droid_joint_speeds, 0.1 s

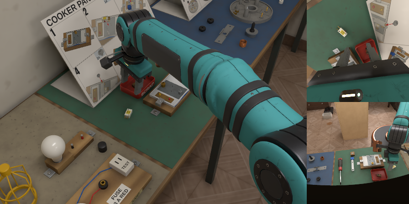R joints 49 15 90 2 66 73, 578 -587 77, 13 -10 -99, 83 -54 16, 50. Camera 335 143 788, 16 -68 -72, -97 -23 0

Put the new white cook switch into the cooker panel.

[-0.12, -0.03, 0.03, -0.08, 0.27, 1.82, 0.55]
